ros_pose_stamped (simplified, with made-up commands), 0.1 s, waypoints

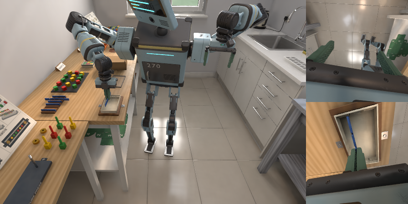R 423 -271 68, 9 0 -100, -20 98 -2, 2. L 332 320 299, 0 0 -100, 0 -100 0, 110. Base. Camera 1206 154 675, -78 -15 -60, -19 98 1
right_pose: {position: {x: 0.4233, y: -0.2710, z: 0.0679}, orientation: {x: -0.100, y: 0.994, z: -0.005, w: 0.043}}
right_gripper: {position: 0.0025}
left_pose: {position: {x: 0.3318, y: 0.3200, z: 0.2989}, orientation: {x: -1.000, y: 0.000, z: 0.000, w: 0.000}}
left_gripper: {position: 0.1100}
base: {forward: 0.0000, left: 0.0000, turn_left: 0.000}

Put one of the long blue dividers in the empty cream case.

right_pose: {position: {x: 0.4224, y: -0.2722, z: 0.0594}, orientation: {x: -0.107, y: 0.993, z: -0.008, w: 0.043}}
right_gripper: {position: 0.0033}
left_pose: {position: {x: 0.3320, y: 0.3198, z: 0.2990}, orientation: {x: -1.000, y: 0.000, z: 0.000, w: 0.000}}
base: {forward: -0.0001, left: -0.0002, turn_left: 0.000}
